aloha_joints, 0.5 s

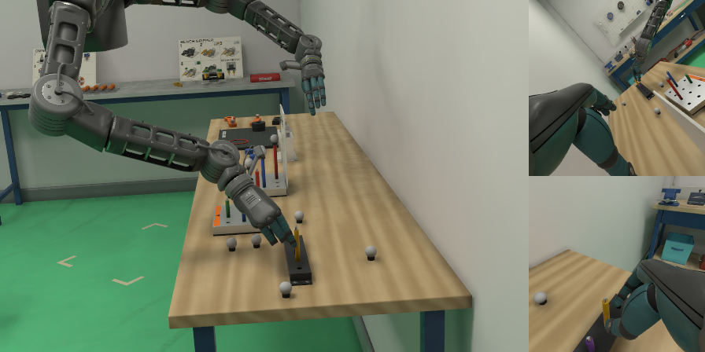R joints -15 47 -12 92 -7 -48 125, 466 -515 71, 51 13 -85, 25 -97 -1, 11, tips 15 29 124, 15 66 125, 6 43 74, -10 40 66. L joints 86 30 -120 69 -7 43 71, 582 61 243, 7 -35 -93, 7 94 -34, 96, tips 15 12 123, 21 -106 124, 4 -106 125, -13 -107 122. Torso joints 552. Camera 397 -1871 585, 2 96 -27, 100 -3 -6
[1.503, 0.524, -2.101, 1.212, -0.119, 0.747, 1.242, 1.00, 0.015, 0.012, 0.123, 0.021, -0.106, 0.124, 0.004, -0.106, 0.125, -0.013, -0.107, 0.122, -0.255, 0.818, -0.207, 1.613, -0.123, -0.834, 2.190, 0.11, 0.015, 0.029, 0.124, 0.015, 0.066, 0.125, 0.006, 0.043, 0.074, -0.010, 0.040, 0.066, 0.552]

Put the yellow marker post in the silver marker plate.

[1.502, 0.524, -2.101, 1.211, -0.118, 0.747, 1.242, 1.00, 0.015, 0.012, 0.123, 0.021, -0.106, 0.124, 0.004, -0.106, 0.125, -0.013, -0.107, 0.122, -0.181, 0.757, -0.244, 1.512, -0.163, -0.796, 2.177, 0.11, 0.015, 0.028, 0.125, 0.015, 0.066, 0.125, 0.006, 0.043, 0.073, -0.010, 0.041, 0.065, 0.552]
